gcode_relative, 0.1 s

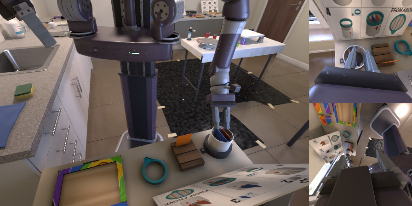R 346 -117 430, -2 41 -91, -69 -66 -29, 94. L 294 441 133, 69 12 -71, 16 -99 -2, 27. Base. Camera 733 248 567, -77 -12 -63, -16 99 1

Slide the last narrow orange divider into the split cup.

T1 G91 G1 X0.0 Y0.6 Z0.0
T2 G91 G1 X3.6 Y-12.6 Z1.3 A-0.2 B0.4 C-7.2 S35.3
